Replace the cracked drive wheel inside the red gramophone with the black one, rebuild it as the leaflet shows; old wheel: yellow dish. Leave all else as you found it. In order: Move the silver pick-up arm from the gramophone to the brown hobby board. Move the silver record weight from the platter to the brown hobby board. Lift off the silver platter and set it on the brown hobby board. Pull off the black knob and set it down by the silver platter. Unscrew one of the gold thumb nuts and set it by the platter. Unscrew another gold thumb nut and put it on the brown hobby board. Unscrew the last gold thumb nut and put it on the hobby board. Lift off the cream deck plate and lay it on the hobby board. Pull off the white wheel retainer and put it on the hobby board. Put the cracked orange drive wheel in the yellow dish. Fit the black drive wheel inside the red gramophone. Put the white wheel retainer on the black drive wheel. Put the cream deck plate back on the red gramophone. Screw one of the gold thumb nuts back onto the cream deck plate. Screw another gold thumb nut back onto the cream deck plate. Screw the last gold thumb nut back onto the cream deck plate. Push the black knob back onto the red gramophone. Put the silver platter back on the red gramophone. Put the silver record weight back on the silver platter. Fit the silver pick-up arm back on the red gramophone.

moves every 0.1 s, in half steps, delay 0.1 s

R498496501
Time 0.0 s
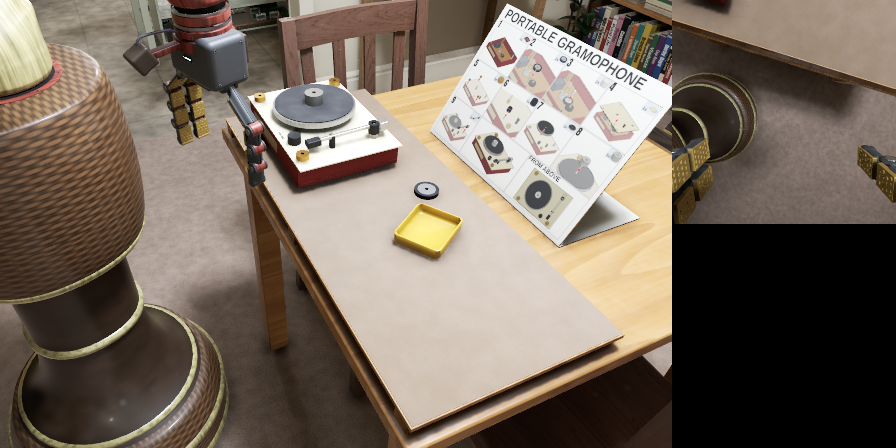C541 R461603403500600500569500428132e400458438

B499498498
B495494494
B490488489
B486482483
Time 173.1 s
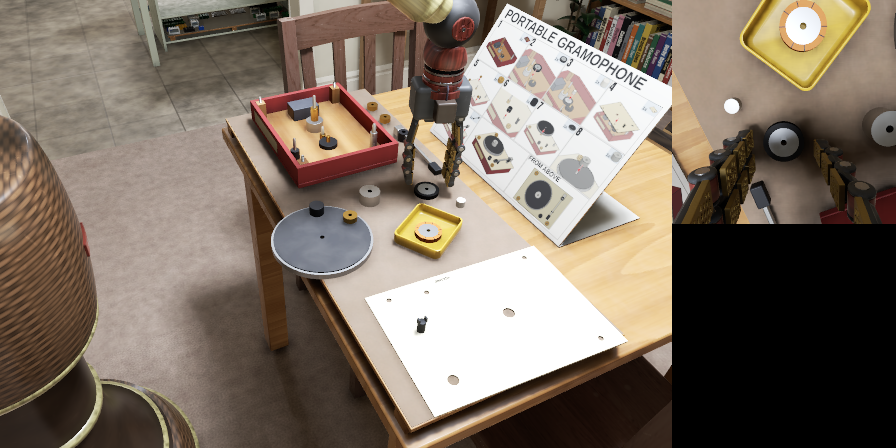C541 R541645454500600500401500490060e456519426

R498522499
R498516499
R498508499
hold
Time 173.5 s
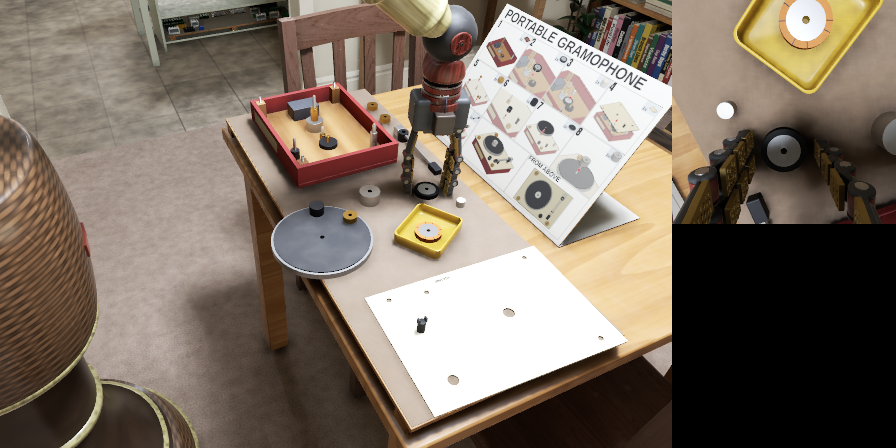C541 R540650454500600500401500490060e457522427

hold
R498496499500500500476
hold
hold
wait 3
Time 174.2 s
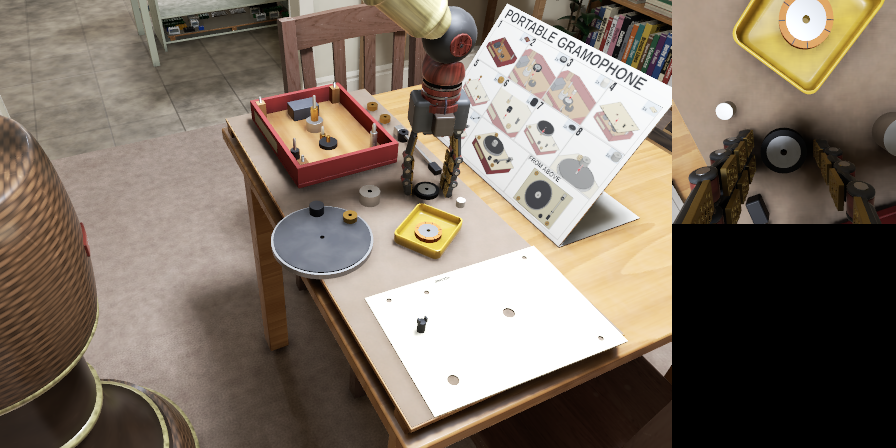C541 R540650454500600500401500490057e458522427

hold
hold
hold
hold
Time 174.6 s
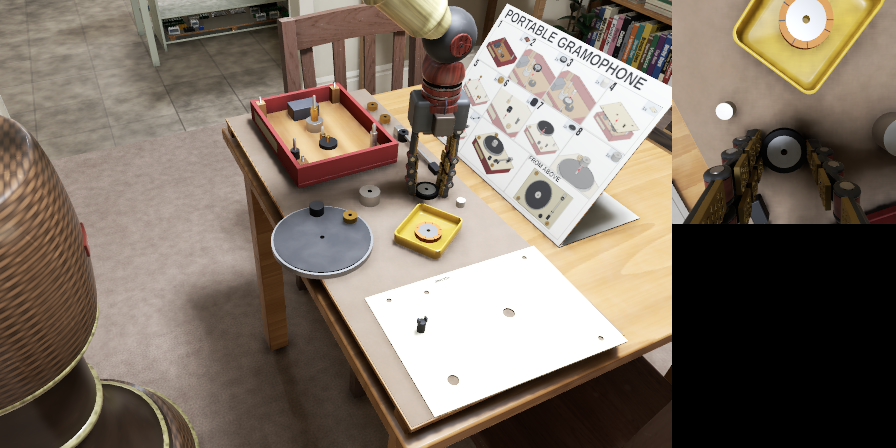C541 R540650454500600500401500490044e458522427

R498496501500500500490
hold
hold
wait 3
R498480499
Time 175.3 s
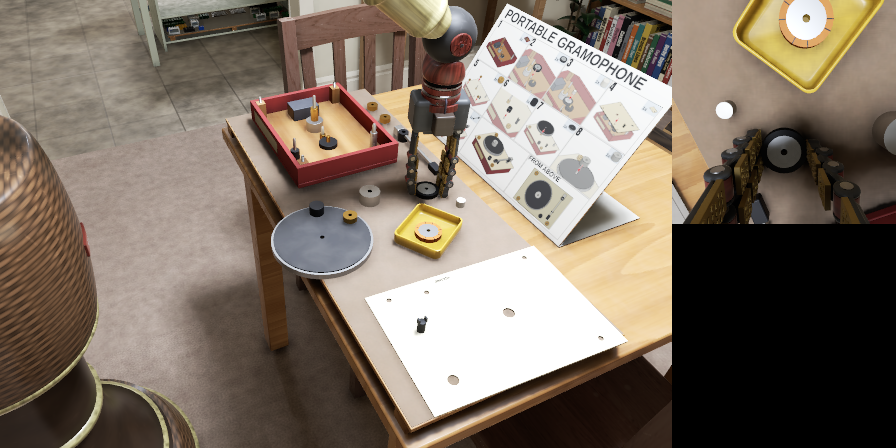C541 R541650454500600500401500490044e458523427

R496460499
R484434511501494498500
R465422522500488500500
R446422538500486500500
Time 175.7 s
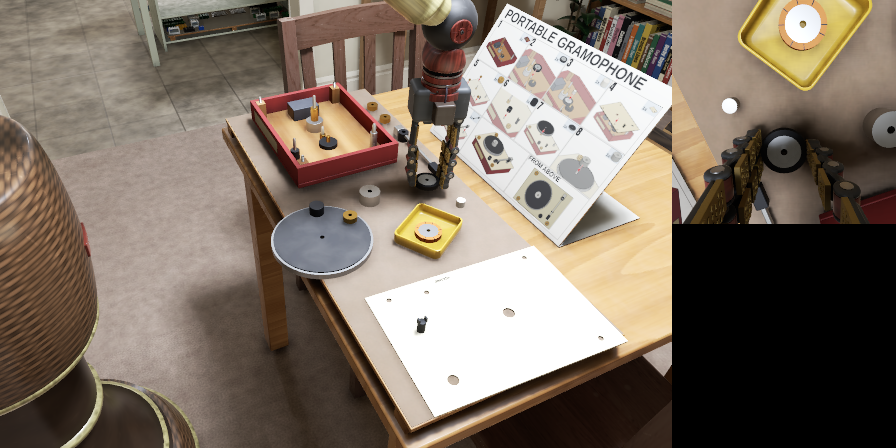C541 R538642456501600501401501487044e453512427

R433434549499486502500
R423450558499486502500
R419458561501486502500
R417470562501486502500
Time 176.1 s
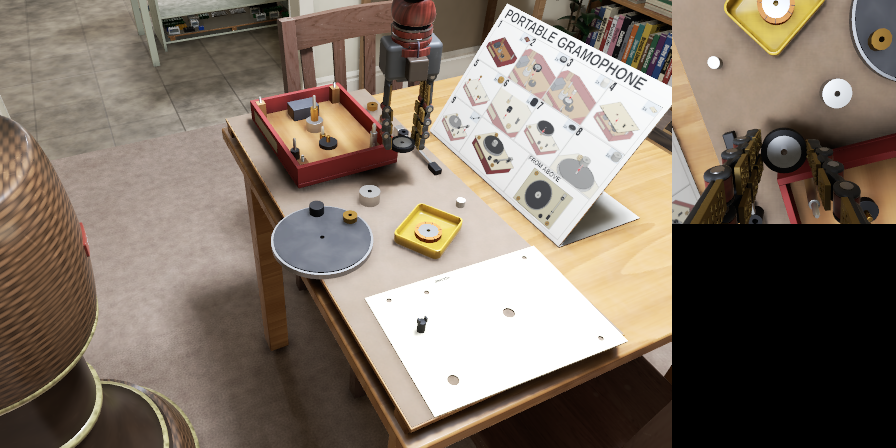C541 R524629466501600500403501477044e443499432

R415476562501486502500
R413486563501486502500
R415496562501486502500
R420510557501486502500
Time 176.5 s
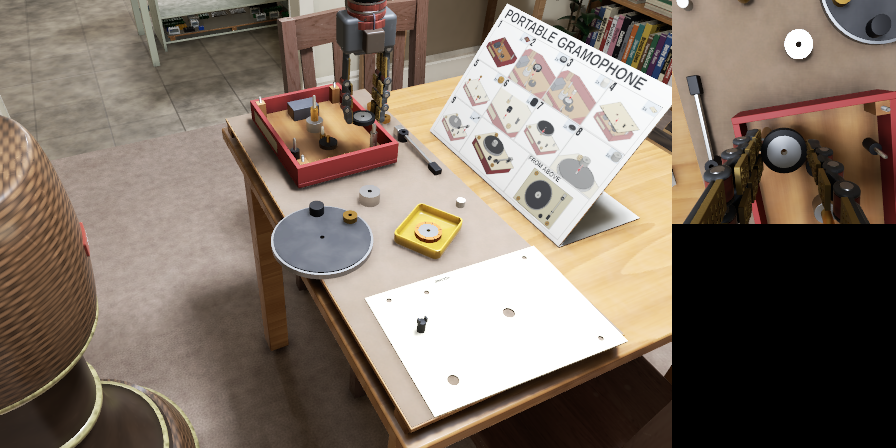C541 R508625478501600500405501468044e435493437

R430524548501488502500
R455530531501492502500
R479528514502494499500
R494518502
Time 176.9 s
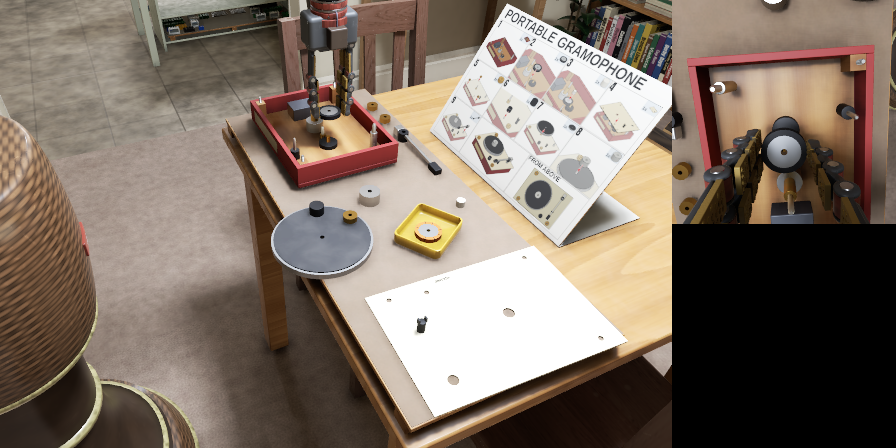C541 R494631489500600499409500460044e429493444

hold
hold
hold
R493502506
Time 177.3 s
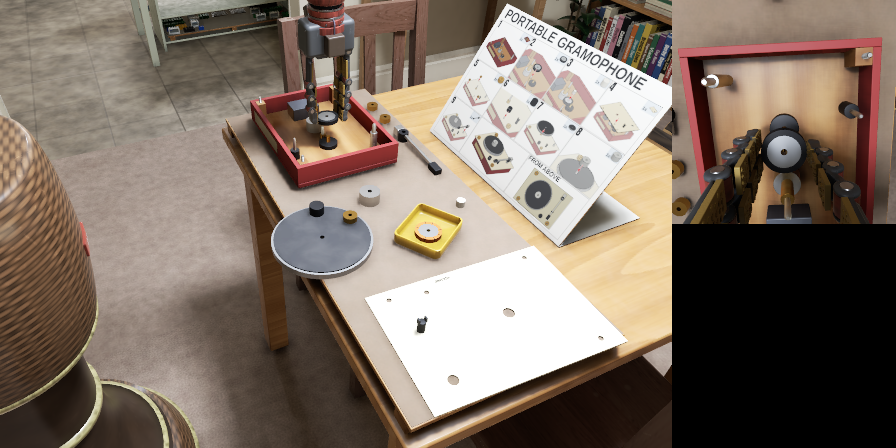C541 R494633489500600500409501459044e429493444

R492508515
R489512520
R491514519
R492514510
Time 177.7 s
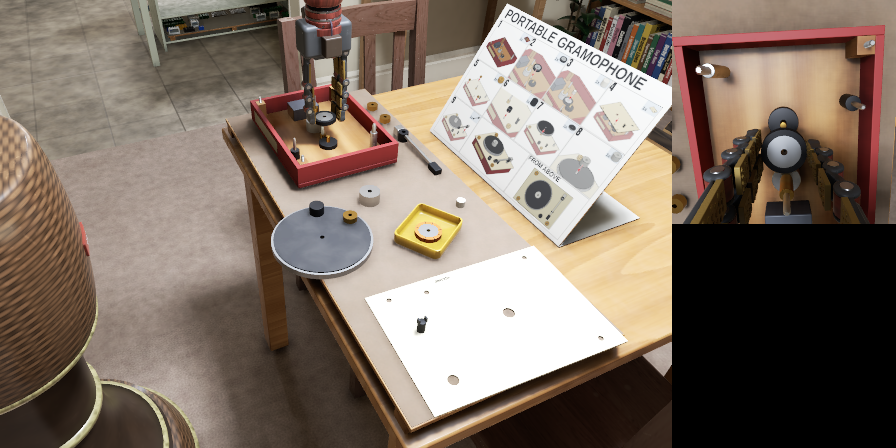C541 R492635492500600500409500459044e429495446

R497512503
R498506499
hold
hold
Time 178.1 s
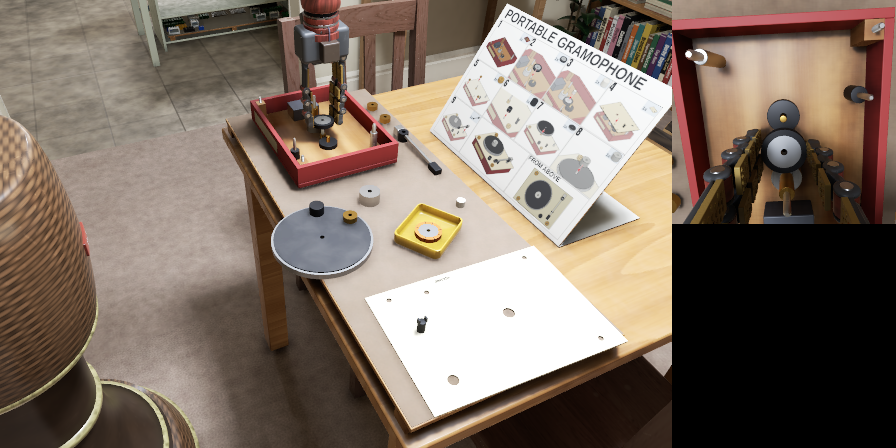C541 R491638494500600500409501459044e430497448

hold
hold
R499498498
R499500498
R499504496
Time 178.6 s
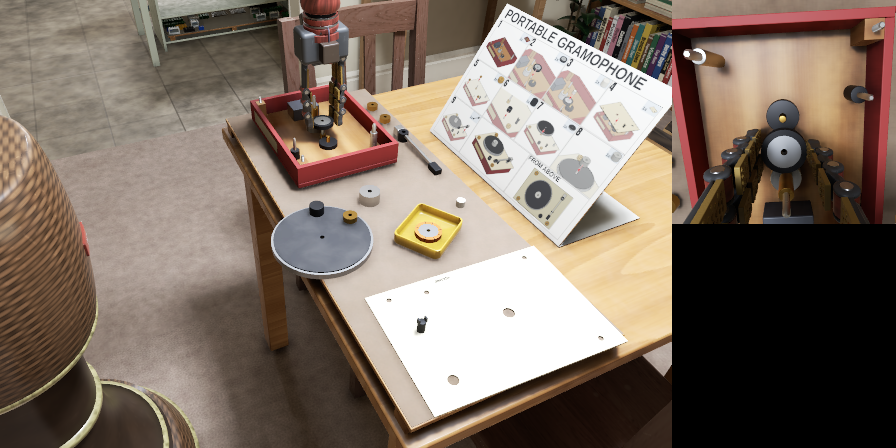C541 R491638494500600500409501459044e430497448

R499506496
R499508496
R499506498
R499506498
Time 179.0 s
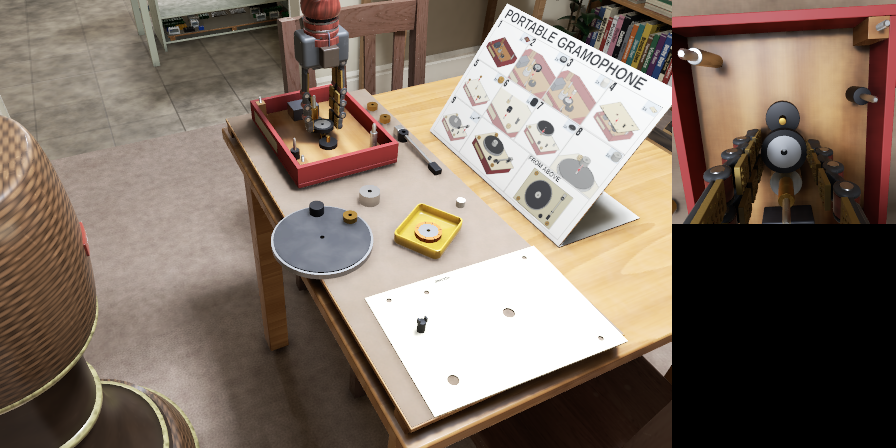C541 R491640494500600500409500459044e430498448

R499504498
R499506498
R499506498
R498506499
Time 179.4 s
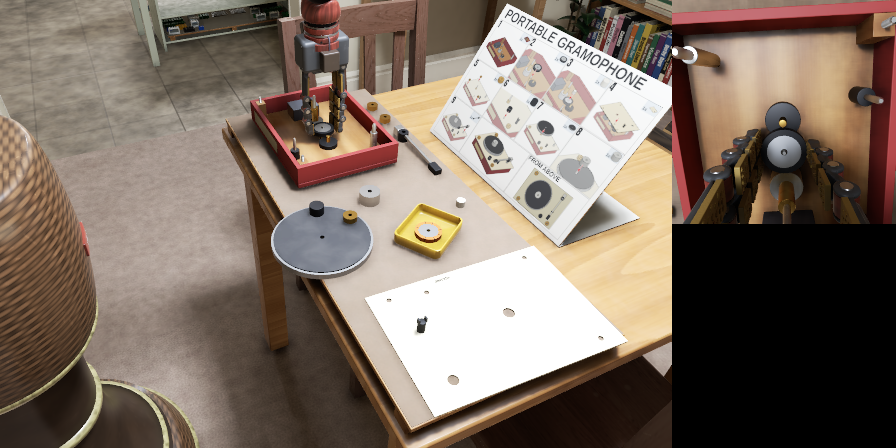C541 R491643494500600500409500459044e431500449

R498502499
R499500498
hold
hold
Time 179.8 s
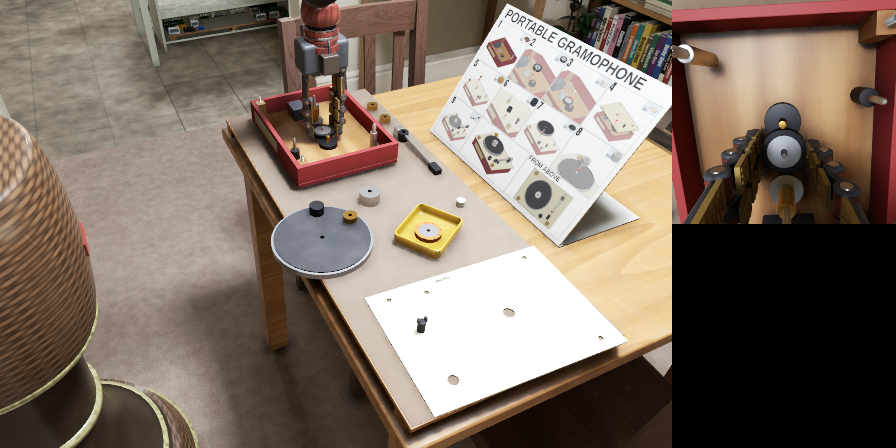C541 R491644494500600500409501459044e432500449

hold
R499496496500500500516
hold
hold
R498496499
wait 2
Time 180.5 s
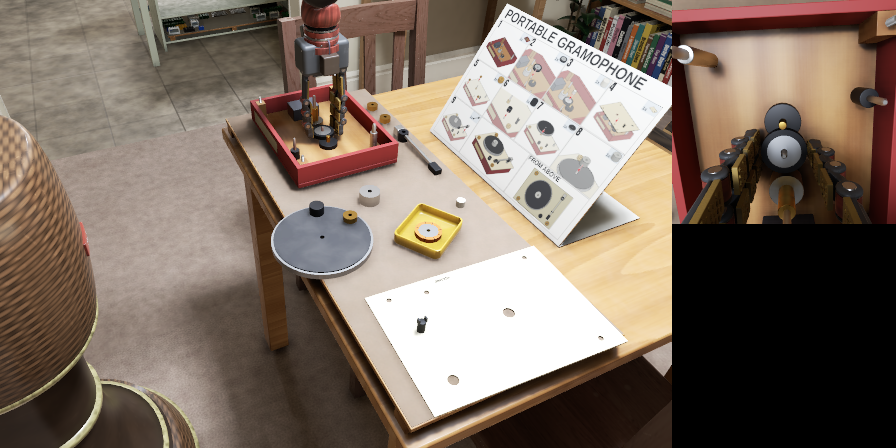C541 R491644494500600500409500459050e432500449

hold
hold
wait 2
R499478498
R499456496500500500468
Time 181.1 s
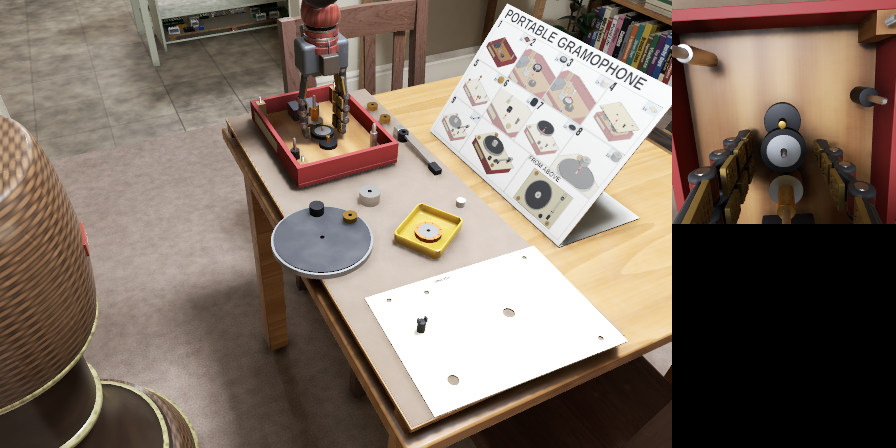C541 R491644494500600500409500459060e431500449

R503436495
R508430490500504500500
R529434476501508502500
R551450457501510502500
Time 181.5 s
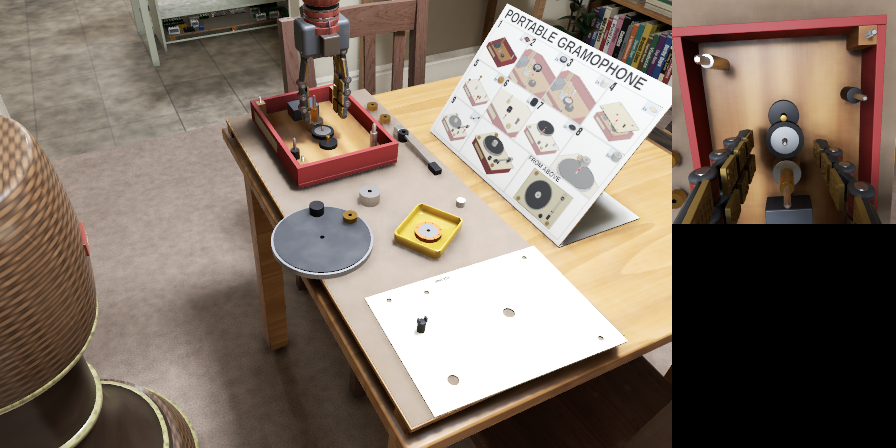C541 R492633493501600500408501460058e429494446

R573470441501512502500
R583484432498514501500
R586496429498514501500
R584502429499514498500
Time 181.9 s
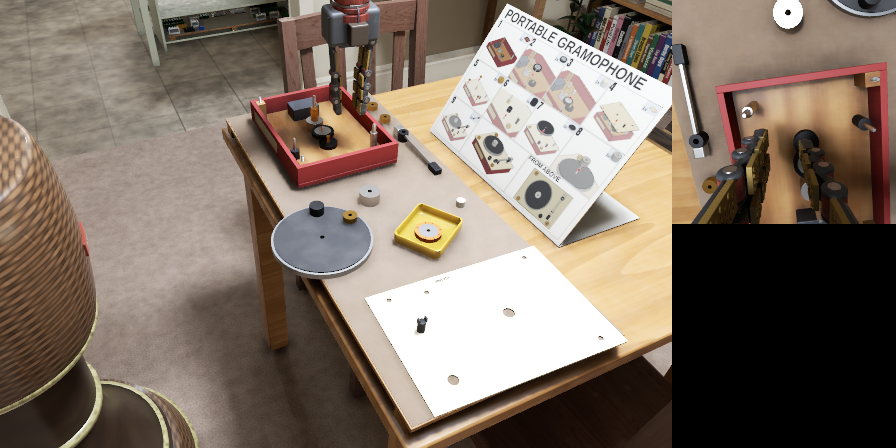C541 R506626483500600500405500468028e434493439

R584508427499514498500
R584510427499514498500
R584516429500516500500
R583520432499516498500
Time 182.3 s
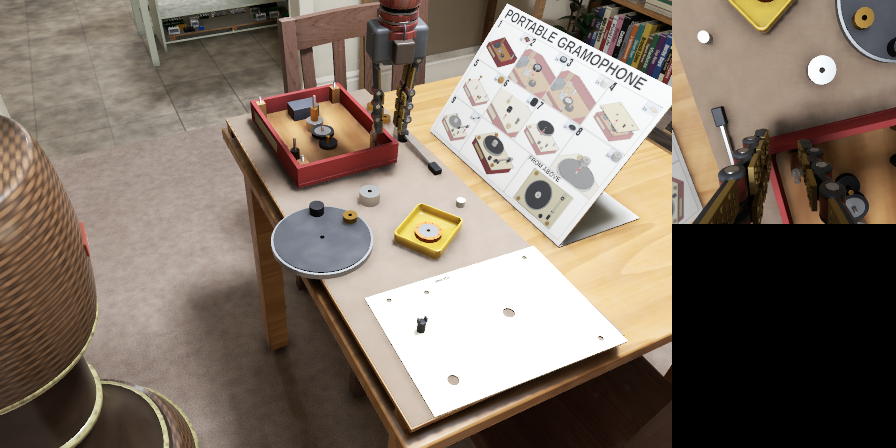C541 R525627468500600500402500478028e444501432

R583524432499514498500
R581526432499514498500
R576532436499514498500
R567532442499512498500
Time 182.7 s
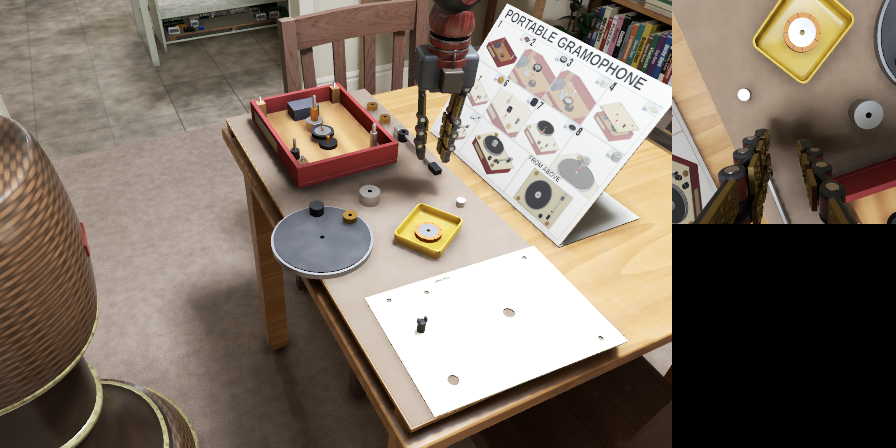C541 R543633454499600500401499489028e455514425

R547530458501508498500
R527524476501506498500
R510512491499504496500
hold
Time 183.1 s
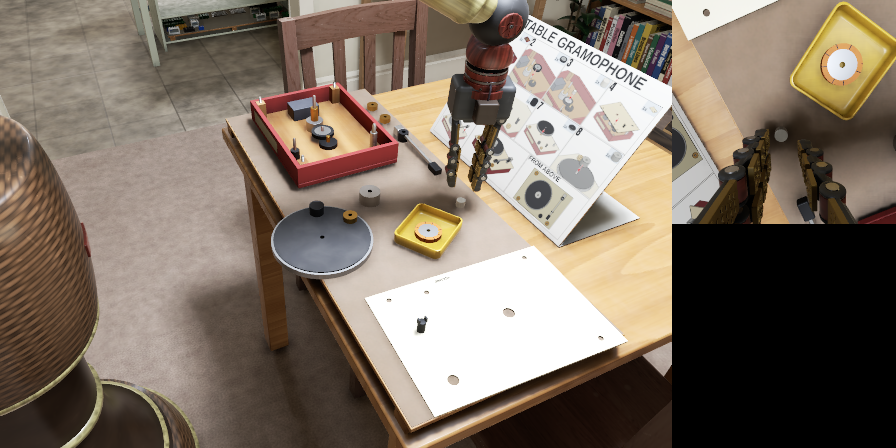C541 R555641444499600501400499497028e462528420

hold
hold
hold
hold
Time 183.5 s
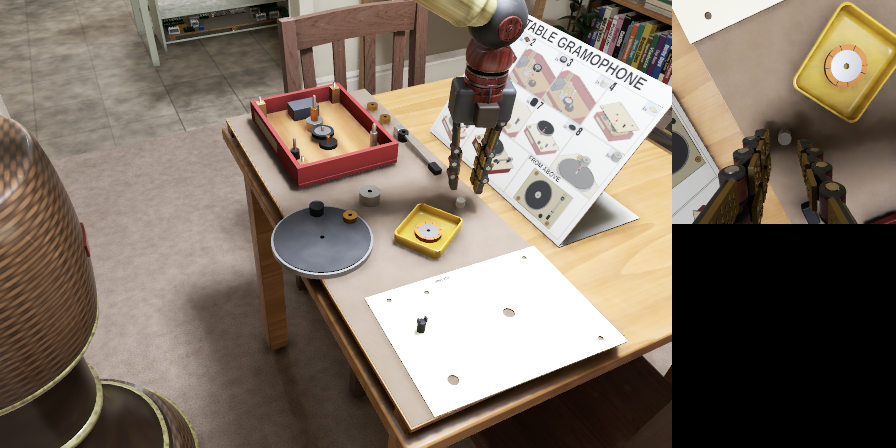C541 R555641445500600500400500497028e462527421

hold
R496496501
hold
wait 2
R496510499
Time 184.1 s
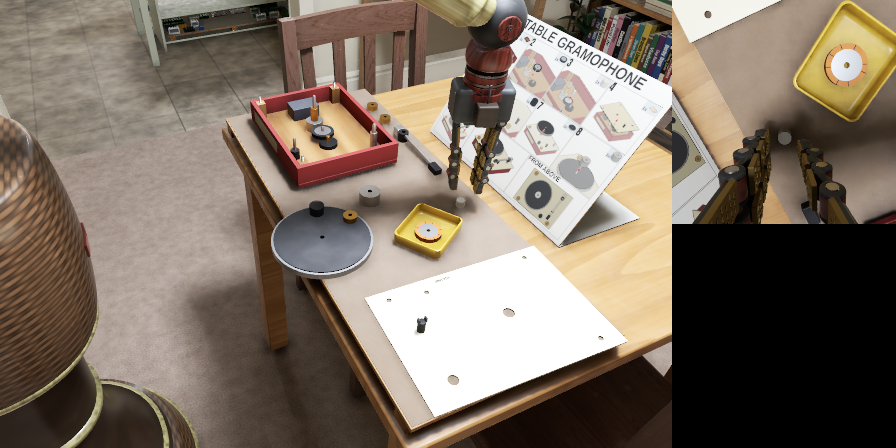C541 R555641445500600500400500497028e462527421

R496526499
R494532500
R496528501
R496524501
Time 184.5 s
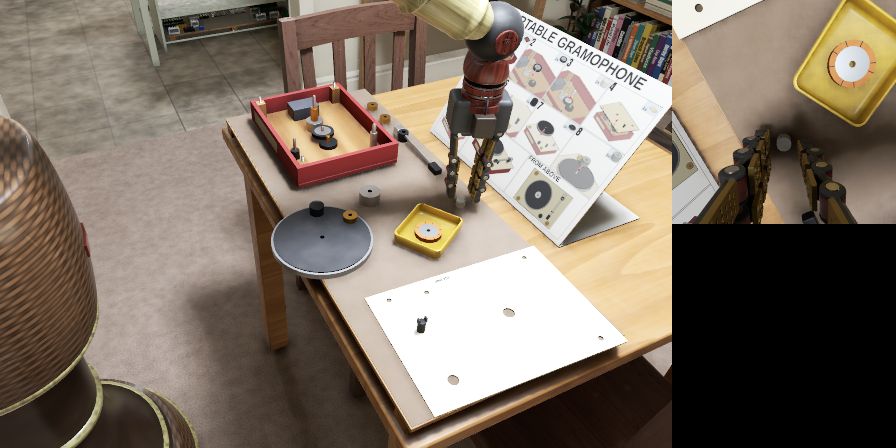C541 R555646445500600500400500497028e463530421

R496522499
R498510499
R498502499
hold
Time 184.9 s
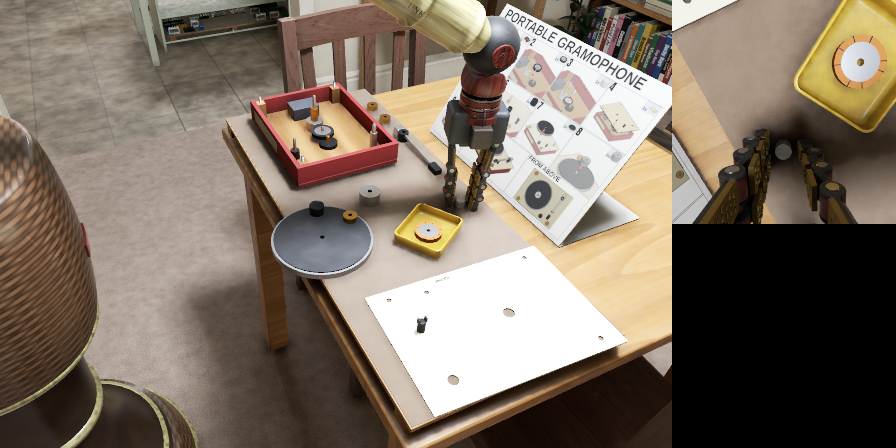C541 R555651445500600500400500497028e463534421

R496496499500500500472
hold
hold
hold
hold
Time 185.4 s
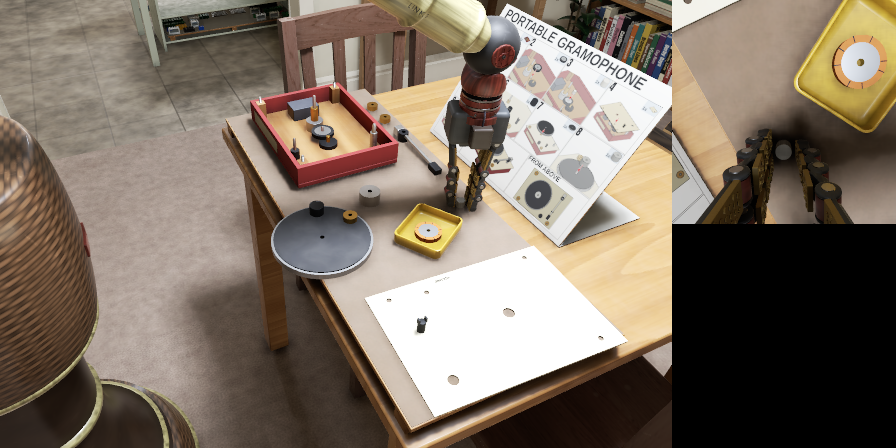C541 R555650445500600500400500497019e463534421

hold
hold
hold
hold
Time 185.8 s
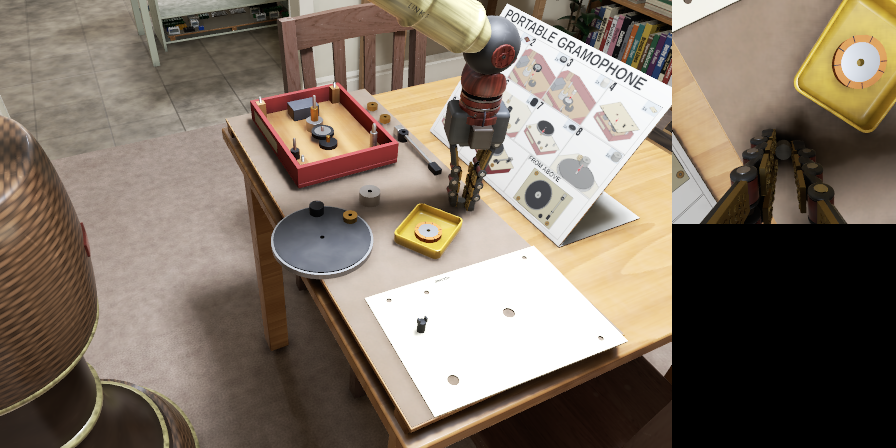C541 R555650445500600500400500497014e463534421

hold
R496476501500498500500
R493456504
R474436518500494500500
R451432534500488500500
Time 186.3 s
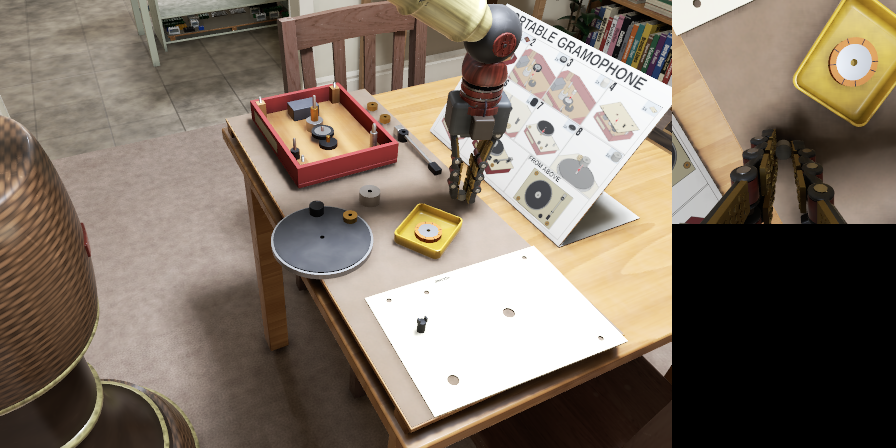C541 R554645446500600500400500496014e463530421

R433432551500486500500
R419444561501486502500
R414456565499486502500
R413464567499486502500
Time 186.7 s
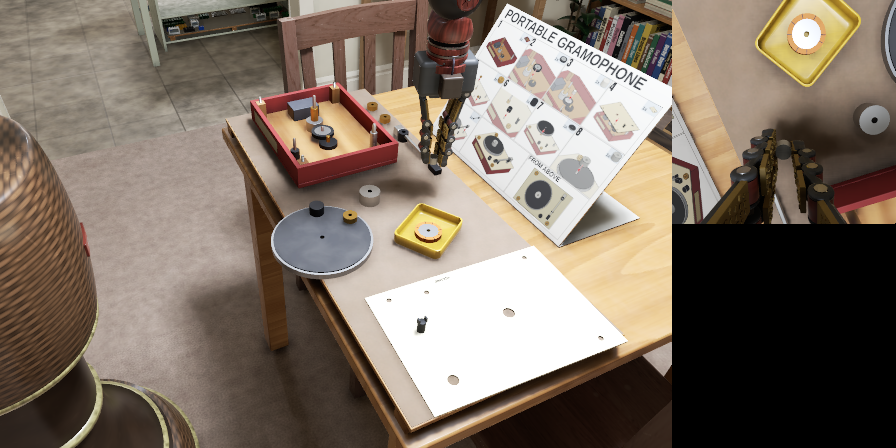C541 R539633457501600501401501485014e454512426

R411470568501486502500
R411474568501484502500
R411478568501484502500
R409484568501486502500
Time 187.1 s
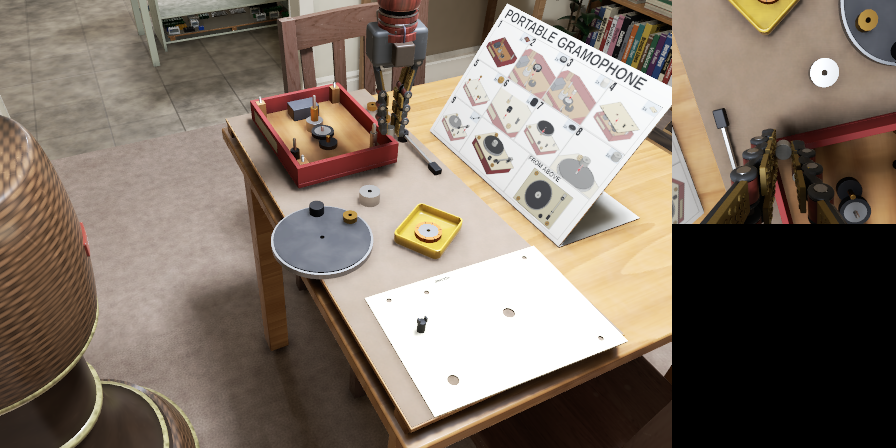C541 R518627473501600500404500473014e440497435

R409490568501486502500
R408498566501486502500
R415508562501486502500
R424518556501488502500
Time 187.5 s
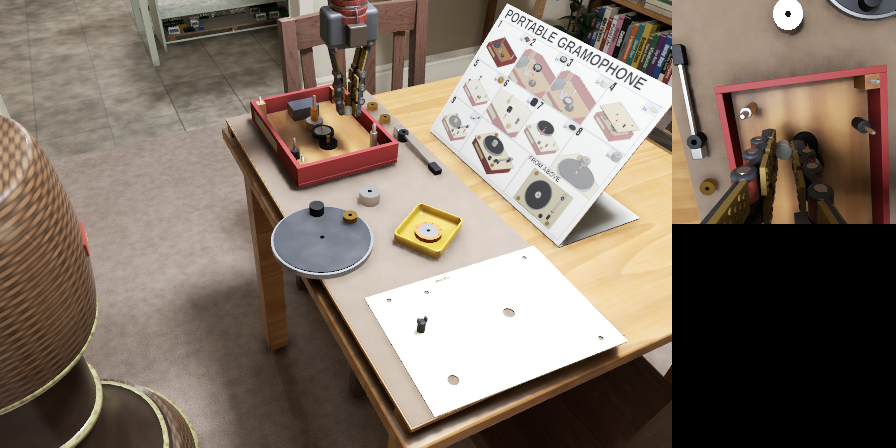C541 R499627488500600500407500463014e431492442

R448526537502490501500
R472526518502494499500
R489516505
hold
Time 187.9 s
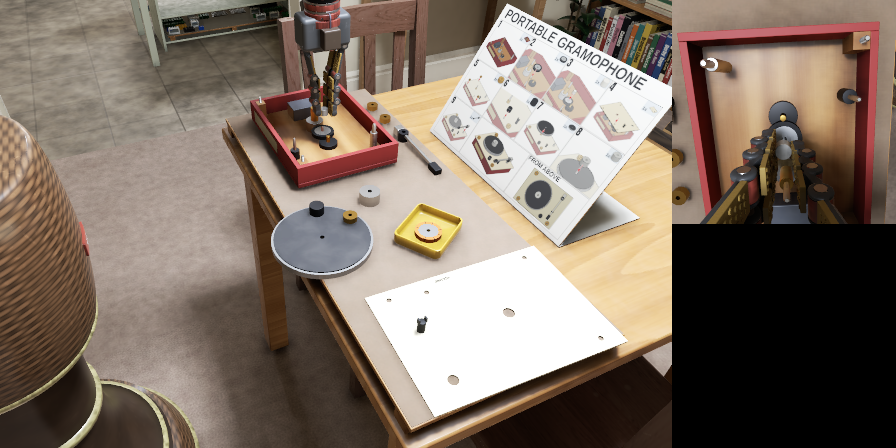C541 R492633493500600500409500459014e428494446

hold
hold
R499496496500498500500
hold
R498504501
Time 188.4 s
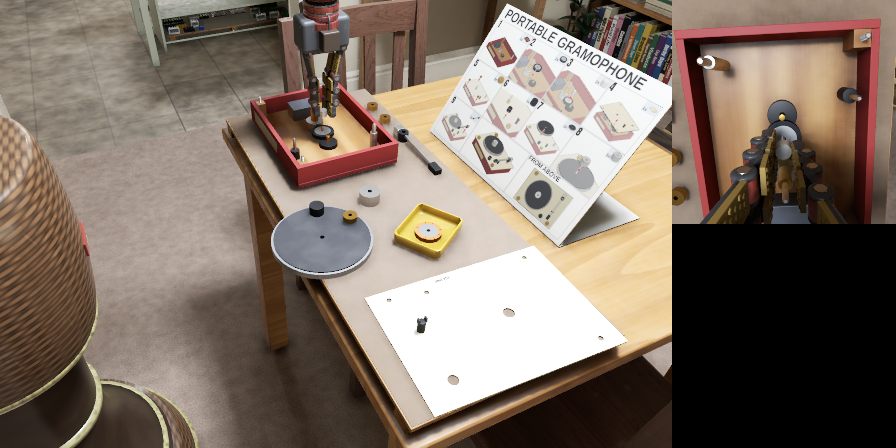C541 R491633493500600500409500458014e428494446

R497516505
R495522505
R495522504
R496514501
